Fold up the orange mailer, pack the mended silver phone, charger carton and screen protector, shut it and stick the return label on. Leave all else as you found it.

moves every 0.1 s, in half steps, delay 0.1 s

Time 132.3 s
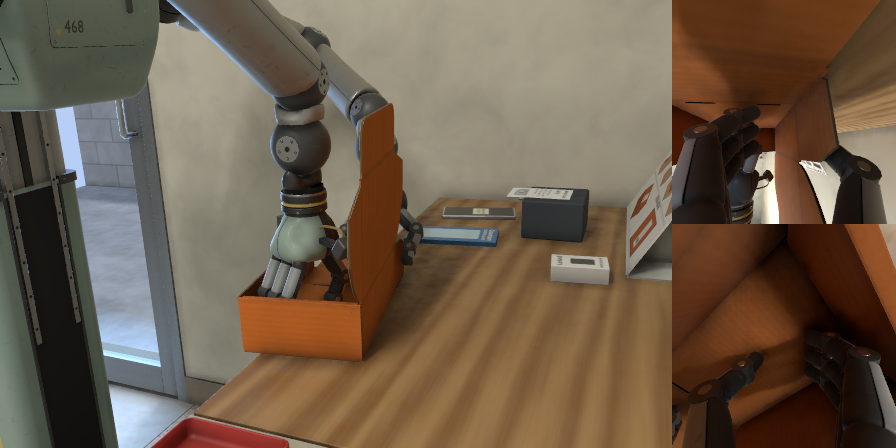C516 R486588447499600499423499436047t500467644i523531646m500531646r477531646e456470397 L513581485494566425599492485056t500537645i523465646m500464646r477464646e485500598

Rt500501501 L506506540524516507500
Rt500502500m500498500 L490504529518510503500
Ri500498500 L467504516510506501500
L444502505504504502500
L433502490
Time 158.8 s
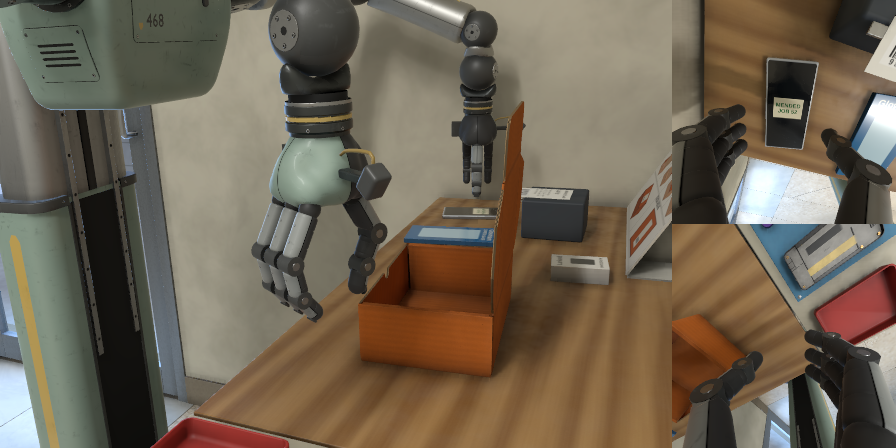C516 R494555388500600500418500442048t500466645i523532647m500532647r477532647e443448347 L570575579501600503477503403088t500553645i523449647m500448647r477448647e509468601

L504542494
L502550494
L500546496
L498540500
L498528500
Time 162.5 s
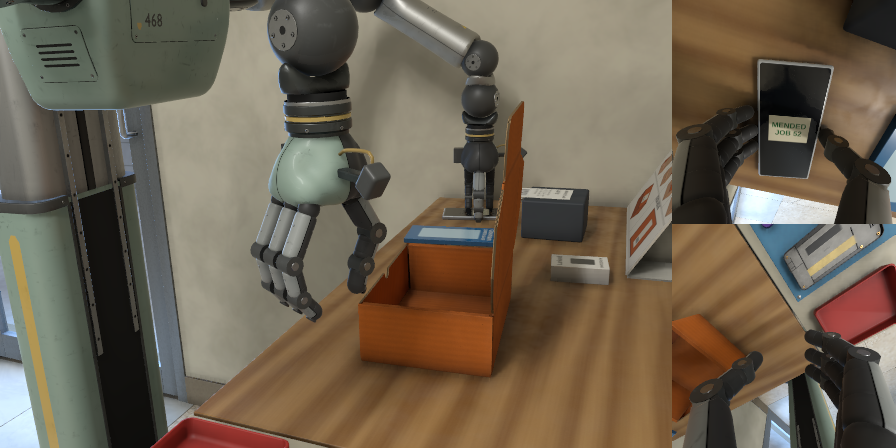C516 R494554388500600500418500442048t500466645i523532647m500532647r477532647e443448348 L570589578500600502477502403070t500549644i523459646m500462647r477462647e514472596

Lt500488500m500505500r500505500
Lt500488500i500502500
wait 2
L494480504
L490452507504496500500
L480422505502494498500i500503500m500507499r500507499
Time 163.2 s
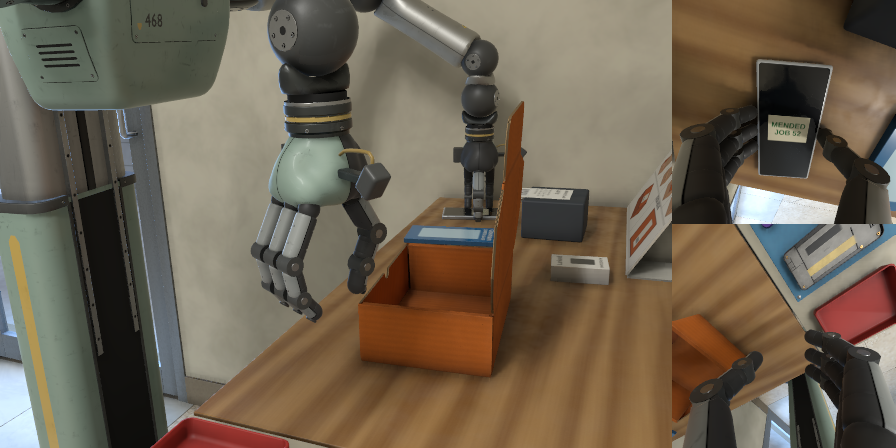C516 R494555388500600500418500442048t500466645i523532647m500532647r477532647e443448348 L570586578500600503478503403068t500547645i523461647m500462647r477462647e512471598

L468408504502490498500
L463410490500482500500
L466428472500476502500
L473454449500472502500
L478472433500468500500
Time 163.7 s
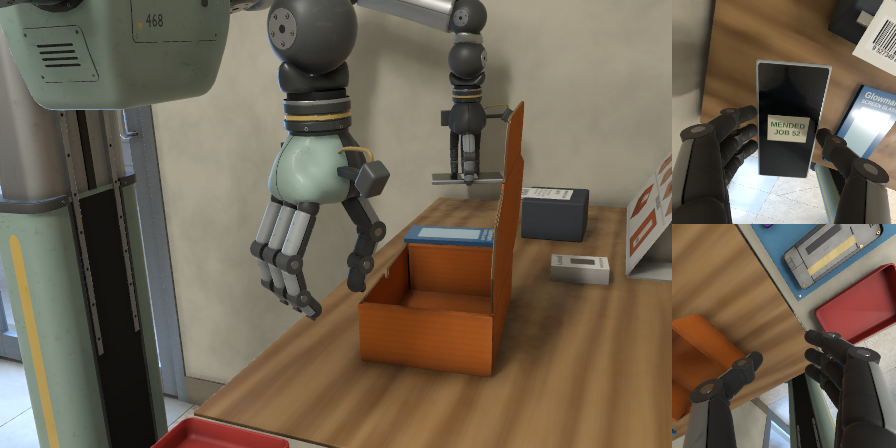C516 R494554389500600500418500442048t500466645i523532647m500532647r477532647e443448348 L563566575501600503493503400068t500547645i523461647m500462647r477462647e503468605

L481486423500464500500
L481494421500464502500
L483496419500464502500
L483498419500464500500e540488464
L483498417500464500500e544488457
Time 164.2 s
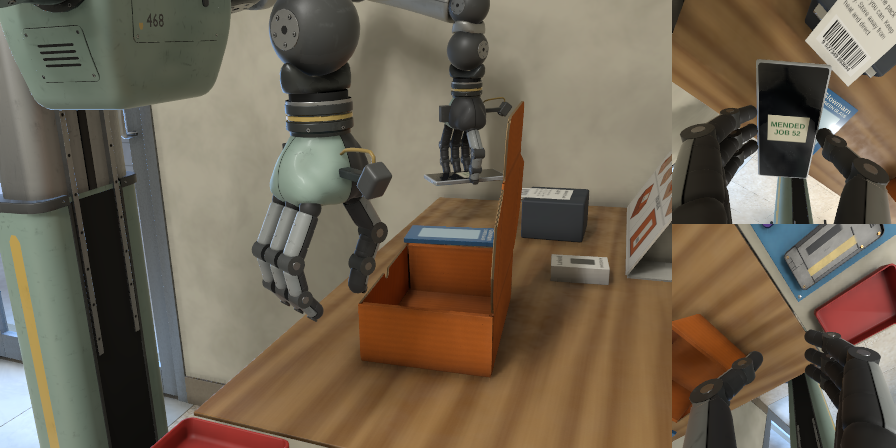C516 R494554388500600500418500442048t500466645i523532647m500532647r477532647e443448348 L558564554499600504526504404068t500547645i523461647m500462647r477462647e511466598

L483496419500464500500e542490457
L483498419500464500500
L483498419498464500500
L483496417498464498500
L481498417500464500500
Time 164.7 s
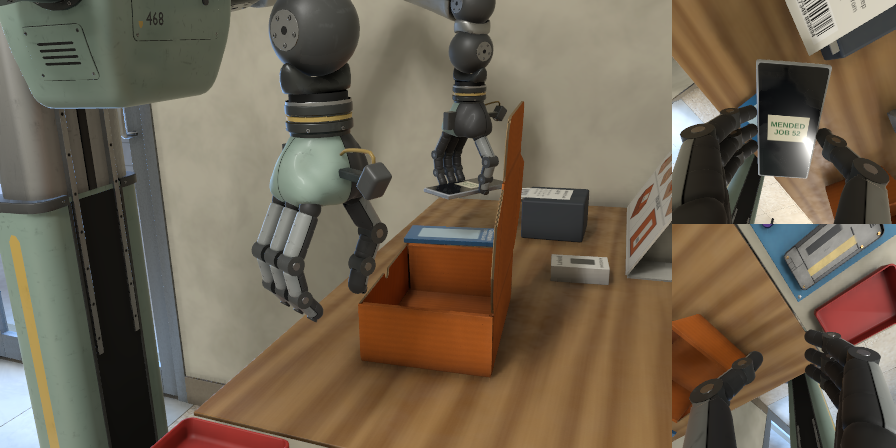C516 R494554388500600500418500442048t500466645i523532647m500532647r477532647e443448348 L554564532498600503557504418068t500547645i523461647m500462647r477462647e522464587

L481498411500464500500
L479498407500464500500e542490425
L474498399498466500500e539484422
L472496399498470500500e535490416
L470496400500476500500e533488408
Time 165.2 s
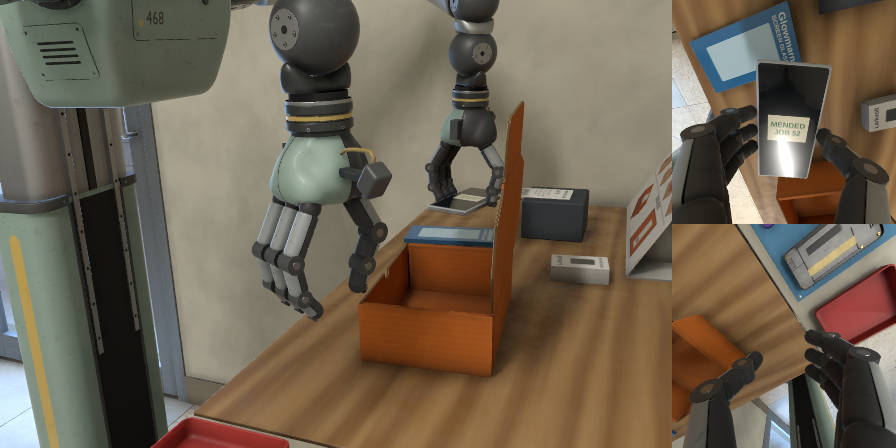C516 R494555388500600500418500442048t500466645i523532647m500532647r477532647e443448348 L549564507497600502581504441068t500547645i523461647m500462647r477462647e533462567

L468496402500480498500e527490408
L466498402500484498500e523502409
L464498400498486500500e516506405
L464498402498488500500
L462498404500490500500e506496403
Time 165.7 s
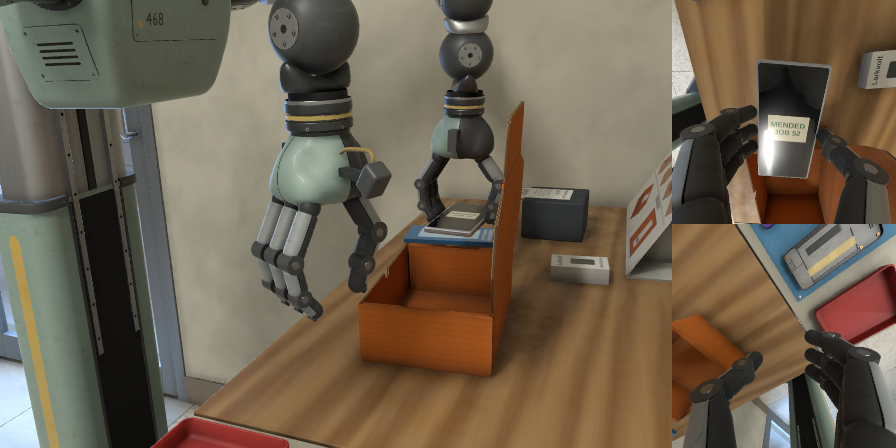C516 R494555388500600500418500442048t500466645i523532647m500532647r477532647e442449348 L541564479497600502589503455068t500547645i523461647m500462647r477462647e539462542

L462496400498492500500e498486392
L464498402498492500500e492494396
L464498406500490500500
L467498414500490500500
L472508434498494500500
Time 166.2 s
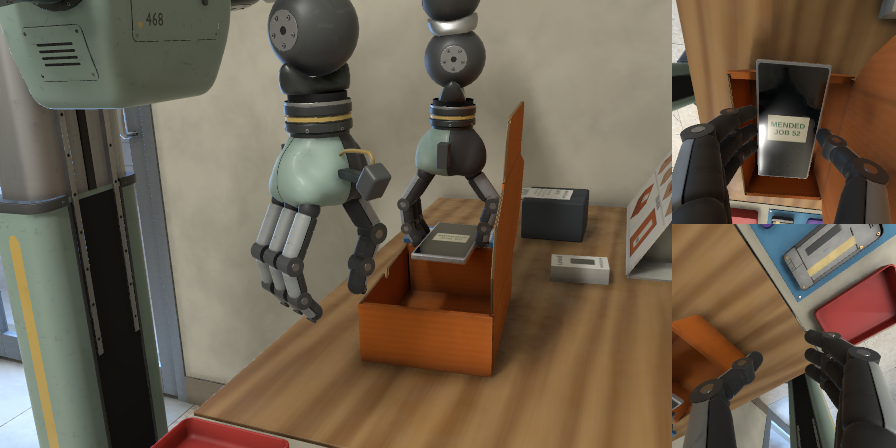C516 R494555388500600500418500442048t500466645i523532647m500532647r477532647e443448348 L532564452497600502593504464068t500547645i523461647m500462647r477462647e537461515

L483522457498496500500
L491546479
L496570494
L500580502
L500576504
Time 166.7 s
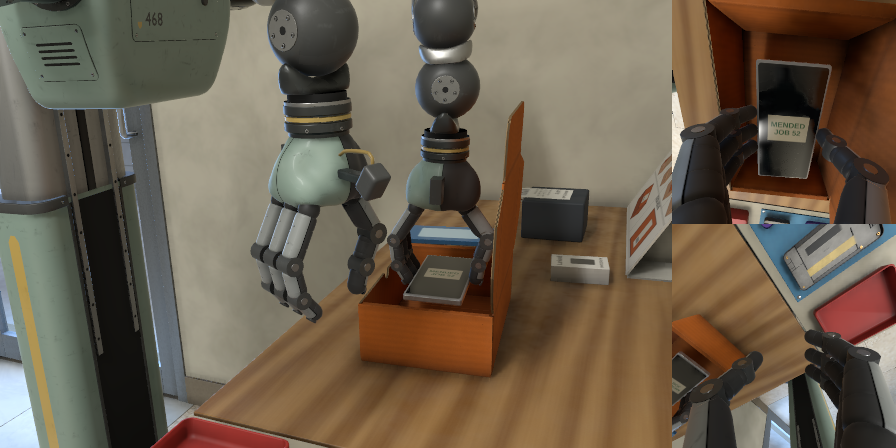C516 R494555388500600500418500442048t500466645i523532647m500532647r477532647e443448348 L529576443496600502594504466068t500547645i523461647m500462647r477462647e535472507

L498560504
L498536502
L498518502
hold
L498504504500500500500
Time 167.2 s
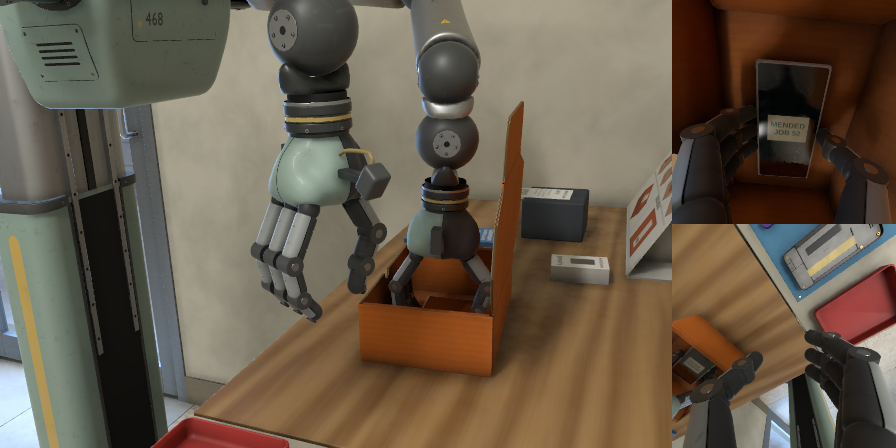C516 R494554388500600500418500442048t500466645i523532647m500532647r477532647e443448348 L529588443497600501594503466067t500547645i523461647m500462647r477462647e534478506

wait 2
L500504504t500492500i500502500m500505500r500505500
Lt500497500i500501500m500502500r500502500
Lt500501500i500499500m500499500r500499500
hold
Lt500502500i500499500m500499500r500499500
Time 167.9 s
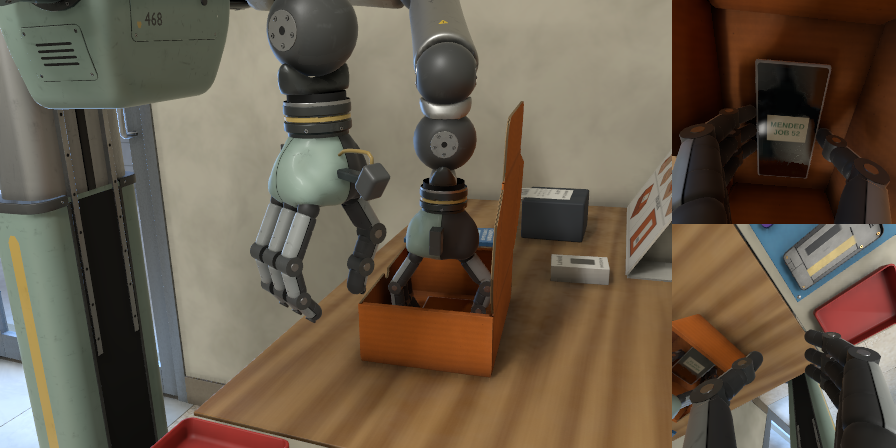C516 R494555388500600500418500442048t500466645i523532647m500532647r477532647e443448348 L529588443498600501594502466070t500547644i523459647m500460647r477460647e534478506

Li500499500
Lt500504500i500497500m500497500r500497500
Lt500508500i500492500m500491500r500491500
Lt500509501i500492500m500489500r500489500
Lt500510501m500489500r500490500
Lt500509501m500496500r500497500
Lt500508500m500501500r500501500
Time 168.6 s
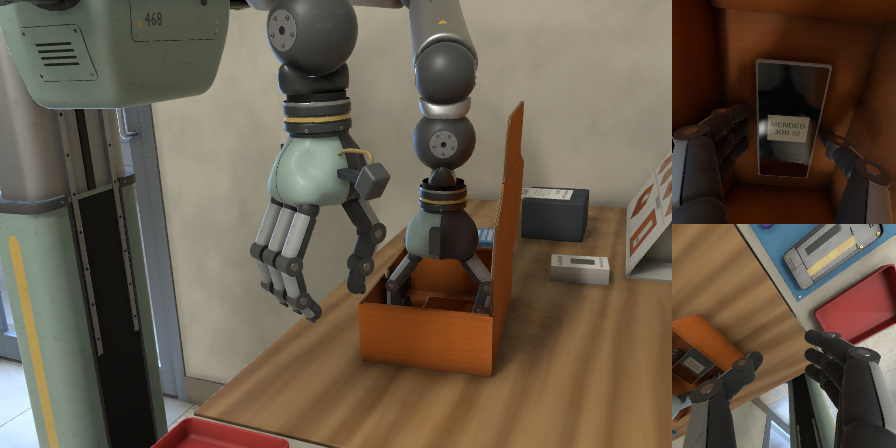C516 R494554388500600500418500442048t500466645i523532647m500532647r477532647e443448348 L529588443498600501594502466088t500554645i523451647m500448647r477449647e534478506

L500504504
hold
L500498504
L500468504t500504500
L498432502t500500499
L498406502t500496500
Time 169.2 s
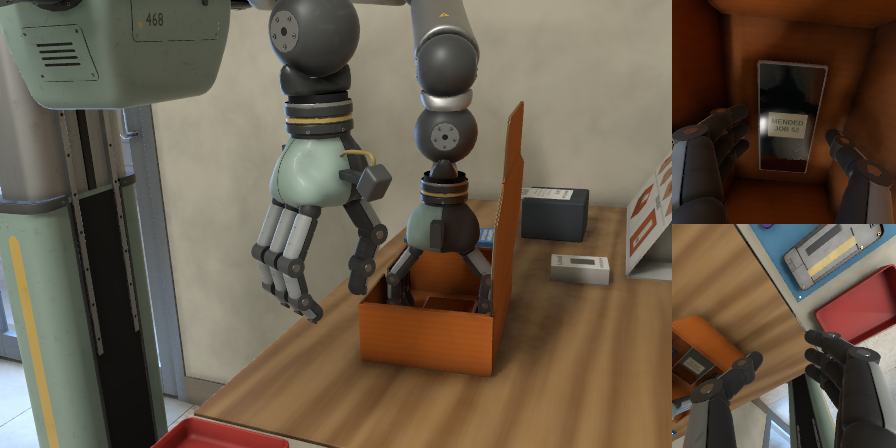C516 R494555388500600500418500442048t500466645i523532647m500532647r477532647e443448348 L529581443497600501594503466090t500558645i523451647m500451647r477451647e535473507

L498404508t500494500
L503422520502506502500t500494500
L510448535502512502500t500495500e503448524
L521472559500522500500e507452544
L529488580500530500500e512466569
